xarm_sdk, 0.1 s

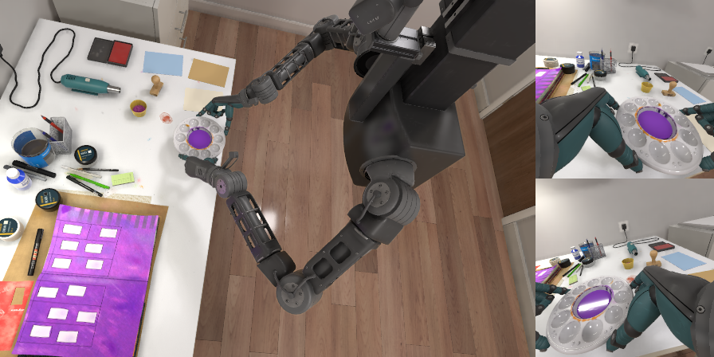R 468 -131 78, 30 61 -73, 90 -43 0, 69, tips 14 -8 124, 11 108 122, 6 43 71, -10 40 63. L 497 6 78, 1 -67 -74, -100 -1 0, 69, tips 14 7 124, 11 -109 122, 6 -43 70, -10 -40 63. Base. Camera 466 560 1173, -17 -42 -89, -98 -5 21
right.set_servo_cartesian([467.9, -131.5, 78.1, 179.6, -42.9, 64.6])
right.set_gripper_position(610)
right.move_thumb(14.3, -8.4, 123.7)
right.move_index(10.8, 107.6, 122.3)
right.move_middle(6.0, 43.4, 71.2)
right.move_ring(-10.0, 40.2, 63.4)
left.set_servo_cartesian([497.3, 5.9, 78.0, 179.9, -42.1, -89.4])
left.set_gripper_position(607)
left.move_thumb(13.8, 7.5, 124.1)
left.move_index(11.1, -108.7, 121.9)
left.move_middle(6.1, -43.4, 70.3)
left.move_ring(-10.0, -40.5, 62.8)
base.move(0.0, 0.0, 0.0)

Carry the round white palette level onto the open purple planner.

right.set_servo_cartesian([467.0, -126.0, 79.1, 179.9, -43.3, 65.5])
right.set_gripper_position(483)
right.move_thumb(15.3, -3.6, 124.8)
right.move_index(14.9, 97.0, 126.3)
right.move_middle(6.0, 43.4, 71.6)
right.move_ring(-10.1, 40.2, 63.7)
left.set_servo_cartesian([495.2, 2.6, 78.7, 180.0, -42.4, -90.2])
left.set_gripper_position(472)
left.move_thumb(16.6, 4.4, 125.1)
left.move_index(15.1, -102.6, 125.0)
left.move_middle(6.0, -43.3, 70.8)
left.move_ring(-10.0, -40.5, 63.1)
base.move(0.9, 16.6, 0.0)
